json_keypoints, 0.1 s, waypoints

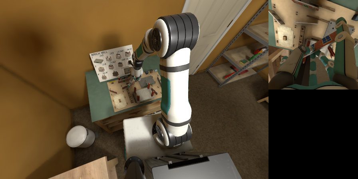R 537 78 198, 4 5 -100, -47 -88 -6, 2, tips 0 -8 146, 93 -30 144, 6 8 147, -6 7 147, -94 -31 144. Base. Camera 9 177 920, 50 -8 -86, -16 -99 0
{"arm": {"points": [532.8, 72.2, 318.1, 542.5, 87.9, 199.0, 532.0, 68.1, 197.7], "thumb": [0.0, -8.1, 146.2], "index": [93.3, -30.1, 143.9], "middle": [6.2, 7.6, 147.4], "ring": [-6.3, 7.5, 147.3], "little": [-93.6, -30.5, 143.7]}, "base": [0.0, 0.0, 0.000]}

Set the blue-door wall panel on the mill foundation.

{"arm": {"points": [517.9, 53.0, 317.5, 527.0, 66.9, 198.2, 511.3, 54.5, 197.3], "thumb": [0.0, -0.9, 142.3], "index": [93.2, -30.1, 144.0], "middle": [0.4, 1.2, 142.6], "ring": [-0.4, 0.2, 142.3], "little": [-94.4, -30.8, 143.1]}, "base": [0.0, 0.5, 0.000]}
